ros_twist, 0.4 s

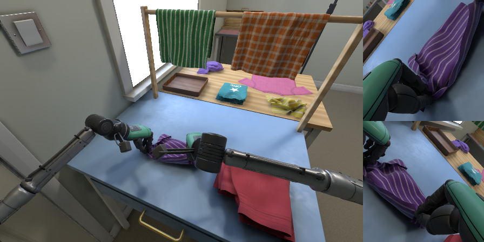R 477 16 854, 10 6 -99, 99 12 10, 0, tips 15 47 123, 22 50 126, 5 49 126, -13 47 122, -28 49 109. L 545 191 796, 4 -2 -100, -75 66 -5, 0, tips 15 -39 126, 21 -51 126, 4 -50 126, -12 -48 122, -27 -49 109. Base. Head 6 32. Camera 155 9 1282, 76 9 -64, 10 -100 -2

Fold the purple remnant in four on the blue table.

right_twist: {linear: {x: 0.000, y: 0.000, z: 0.000}, angular: {x: 0.00, y: 0.00, z: 0.00}}
right_gripper: {position: 0.000}
right_thumb: {thumb_x: 0.000, thumb_y: 0.000, thumb_z: 0.000}
right_index: {index_x: 0.000, index_y: 0.000, index_z: 0.000}
right_middle: {middle_x: 0.000, middle_y: 0.000, middle_z: 0.000}
right_ring: {ring_x: 0.000, ring_y: 0.000, ring_z: 0.000}
right_little: {little_x: 0.000, little_y: 0.000, little_z: 0.000}
left_twist: {linear: {x: 0.001, y: 0.000, z: 0.000}, angular: {x: -0.03, y: -0.02, z: 0.00}}
left_gripper: {position: 0.000}
left_thumb: {thumb_x: 0.004, thumb_y: -0.026, thumb_z: -0.011}
left_index: {index_x: -0.003, index_y: 0.014, index_z: -0.008}
left_middle: {middle_x: 0.000, middle_y: 0.007, middle_z: -0.006}
left_ring: {ring_x: 0.000, ring_y: 0.000, ring_z: 0.000}
left_little: {little_x: 0.000, little_y: 0.000, little_z: 0.000}
cmd_vel: {linear: {x: 0.000, y: 0.000}, angular: {z: 0.000}}
head: {pan: 0.00, tilt: 0.00}
